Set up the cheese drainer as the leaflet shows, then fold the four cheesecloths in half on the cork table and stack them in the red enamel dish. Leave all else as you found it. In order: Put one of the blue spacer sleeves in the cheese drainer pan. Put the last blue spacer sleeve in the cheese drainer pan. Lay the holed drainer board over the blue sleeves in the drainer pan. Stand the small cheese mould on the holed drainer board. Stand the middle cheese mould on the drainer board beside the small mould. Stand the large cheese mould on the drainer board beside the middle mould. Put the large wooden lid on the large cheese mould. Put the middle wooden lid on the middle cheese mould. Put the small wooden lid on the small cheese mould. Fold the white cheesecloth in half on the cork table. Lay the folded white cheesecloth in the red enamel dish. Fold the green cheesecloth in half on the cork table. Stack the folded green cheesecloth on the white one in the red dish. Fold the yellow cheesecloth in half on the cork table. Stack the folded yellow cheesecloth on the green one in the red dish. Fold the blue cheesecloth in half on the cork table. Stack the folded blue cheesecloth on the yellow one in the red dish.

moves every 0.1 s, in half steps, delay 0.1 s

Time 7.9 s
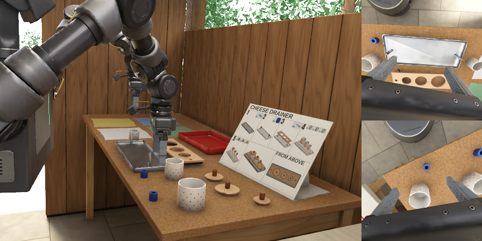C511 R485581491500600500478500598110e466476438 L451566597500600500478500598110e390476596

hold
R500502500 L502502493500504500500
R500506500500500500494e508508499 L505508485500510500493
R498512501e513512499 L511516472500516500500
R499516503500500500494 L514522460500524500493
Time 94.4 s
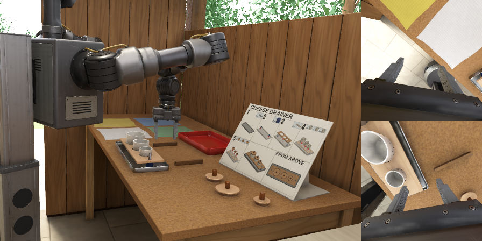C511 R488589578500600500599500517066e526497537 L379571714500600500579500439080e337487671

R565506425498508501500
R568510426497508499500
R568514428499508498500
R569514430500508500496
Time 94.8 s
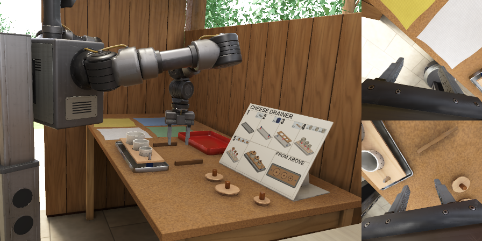C511 R501591563500600500599500511058e533499516 L379571714500600500579500439080e337487671

R570514427500506500500e509516398
R570514427500506500500e503514402
R568514428500508500500
R568514428499508498496
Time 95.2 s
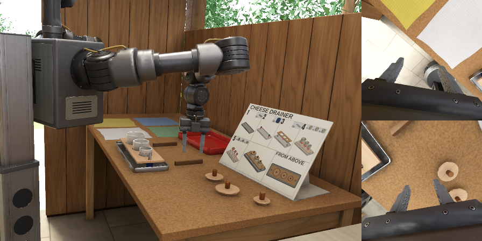C511 R514593550500600500600500506054e535503495 L379571714500600500579500439080e337487671

R569514430499508498500
R569512430499506498500
R568512428500506500500
R567516431500508500497
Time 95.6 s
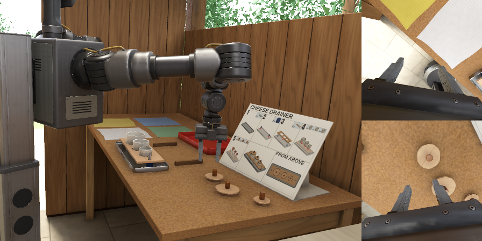C511 R530596534500600500600500500050e533508477 L379571714500600500579500439080e337487671

R561530435
R554546445497506499500
R534558465e497516488
R514562486e503516507
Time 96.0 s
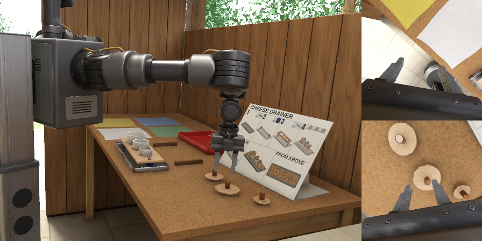C511 R541601522500600500600501497047e530513465 L379571714500600500579500439080e337487671

R502552499
R498538501
R500520500
R500508500502500499500
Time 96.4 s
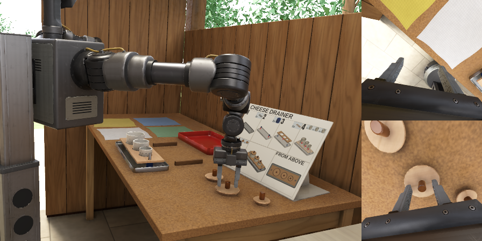C511 R544613519500600499600500495047e531516467 L379571714500600500579500439080e337487671

hold
hold
hold
hold
R500498500500500500494
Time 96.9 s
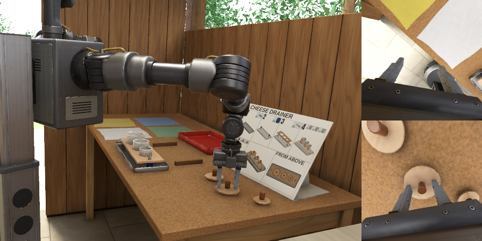C511 R544614519500600500600500495047e531516467 L379571714500600500579500439080e337487671

hold
R500500500500500500494
R500500500500500500494
R500500500500500500494
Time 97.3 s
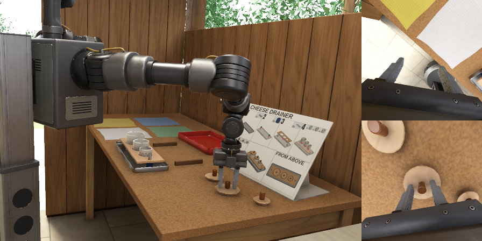C511 R544614519500600500600500495039e531516467 L379571714500600500579500439080e337487671

R500500500500500500494
R500500500500500500494
R500500500500500500494
R500500500500500500494
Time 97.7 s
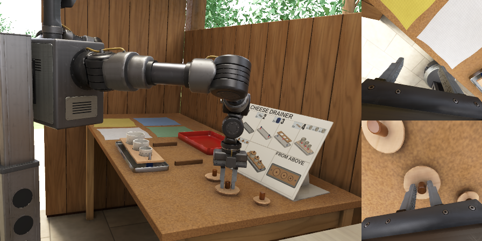C511 R544614519500600500600500495027e531516467 L379571714500600500579500439080e337487671

R500500500500500500494
R500500500500500500494
R500500500500500500494
hold
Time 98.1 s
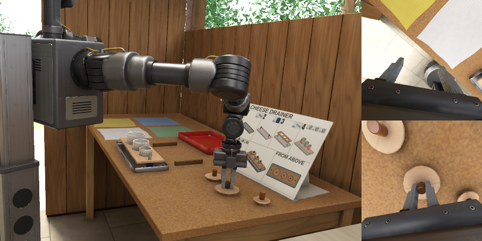C511 R544614519500600500600500495017e531516467 L379571714500600500579500439080e337487671

R500500500500500500494
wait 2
R500484500
R498466501
R493444505
R486434514
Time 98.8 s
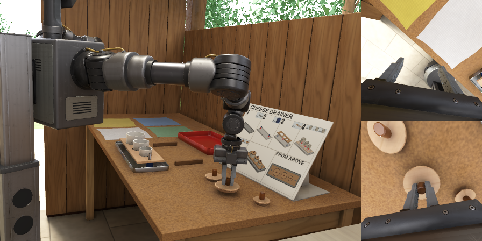C511 R544610519500600500600500495017e530515466 L379571714500600500579500439080e337487671

R468438534
R450452554
R439466569
R435472575e518470573
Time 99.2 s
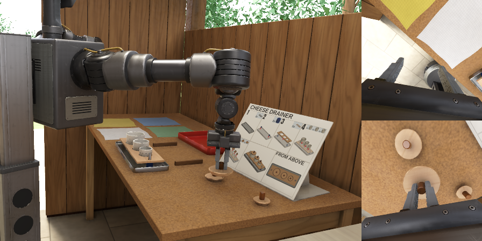C511 R538599525500600500600500495017e531511468 L379570714500600500579500439080e337487671

R434478573e514462580
R434476573
R435476570
R436476572
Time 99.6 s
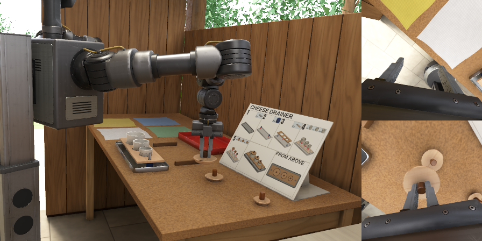C511 R523593542500600500600500495017e534505484 L379571714500600500579500439080e337487671

R434478573
R432480574e492462600
R432484574e484454603
R434486573e476460604
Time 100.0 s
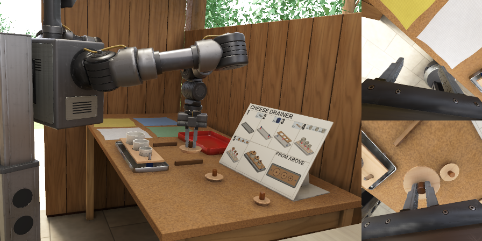C511 R510589557500600500600500495017e534499504 L379571714500600500579500439080e337487671

R434490573
R435494575
R434498573
R434500573
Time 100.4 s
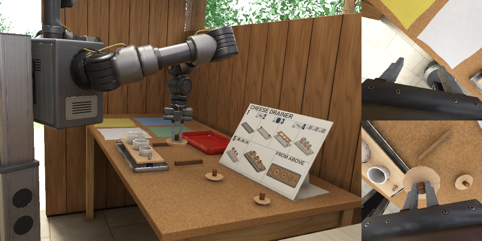C511 R498587570500600500600500495017e529493525 L379571714500600500579500439080e337487671

R433500576
R433500576e450496592
R432500574
R432500574
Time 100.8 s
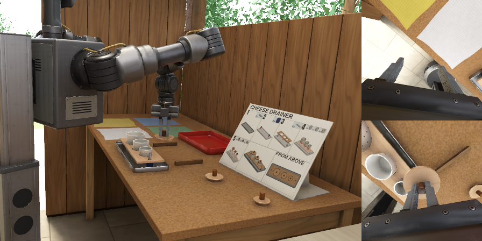C511 R483588587500600499600500495017e521493544 L379571714500600500579500439080e337487671

R432500574
R433498576
R435498575
R433498576
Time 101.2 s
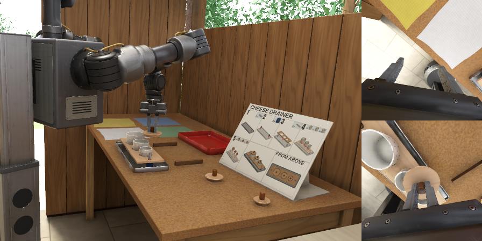C511 R471588601500600499600500495017e509494561 L379571714500600500579500439080e337487671

R434500573e426502563
R433500571
R441502564
R452504553
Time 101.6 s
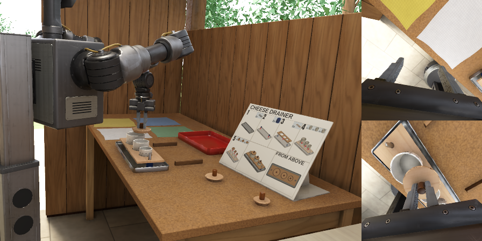C511 R455588618500600499600500495017e494495574 L379571714500600500579500439080e337487671

R468510534
R484516519
R494512507
hold
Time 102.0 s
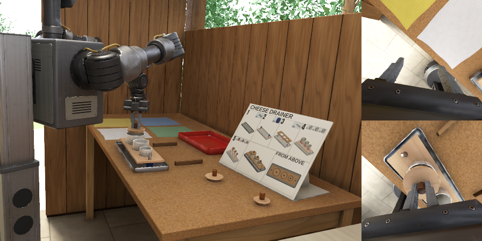C511 R449590624500600500600500495017e485497580 L379571714500600500579500439080e337487671

R500500500
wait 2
R500502500
R501504497
R501506497
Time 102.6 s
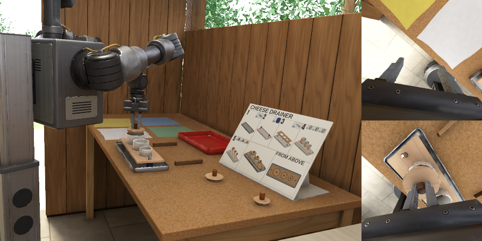C511 R449590625500600500600500495017e485498580 L379571714500600500579500439080e337487671

R500508500
R500510500
R500510500
R500510500
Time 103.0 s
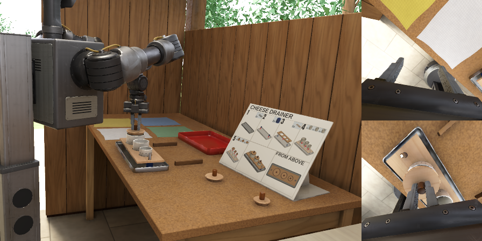C511 R449592624500600500600500495017e485499581 L379571714500600500579500439080e337487671

R500510500
R500510500
R500508500
R500506500
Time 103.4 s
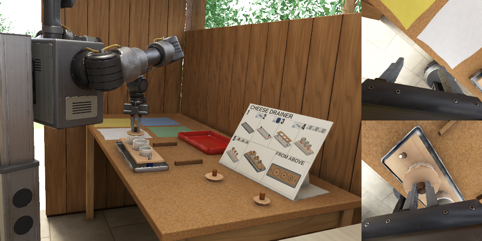C511 R449595625500600500600500495017e485501581 L379571714500600500579500439080e337487671

R499504498
R499504498
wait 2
R500502500500500500525
R500500500
hold
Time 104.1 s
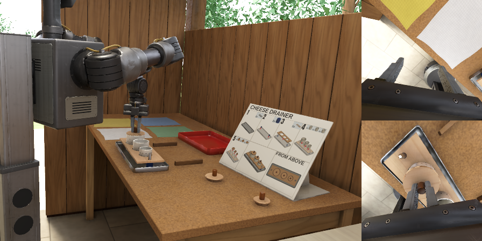C511 R449595625500600500600500495017e485501581 L379571714500600500579500439080e337487671

hold
hold
hold
hold
hold
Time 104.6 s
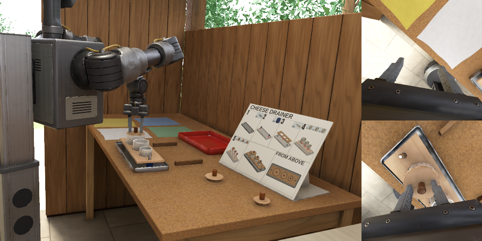C511 R449595625500600500600500495042e485501581 L379571714500600500579500439080e337487671

R499484498
R503466497500500500503
R513448489
R525444477
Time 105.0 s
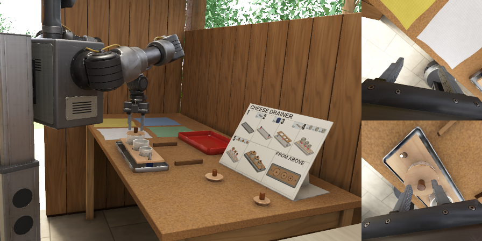C511 R450591624500600500600500495045e485499580 L379571714500600500579500439080e337487671

R546464458
R565488442
R576502431e574492443
R578506431e572490437
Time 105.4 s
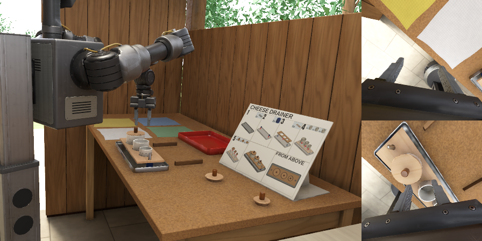C511 R460585615500600500600500495045e495493573 L379571714500600500579500439080e337487671

R576506431
R574506432
R574506432
R576506431
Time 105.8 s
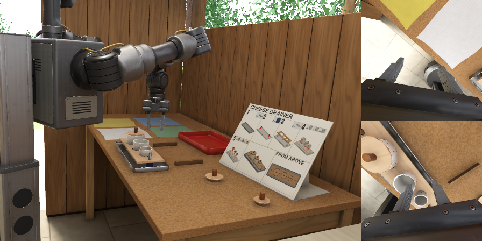C511 R476586601500600500600500495045e509492559 L379571714500600500579500439080e337487671

R576506431
R574506432
R574506432e542500421
R576508431
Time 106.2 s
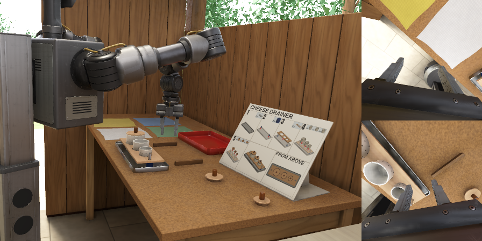C511 R491587587500600500600500495045e521493543 L379571714500600500579500439080e337487671

R575512434
R574518432
R573522433
R571524436
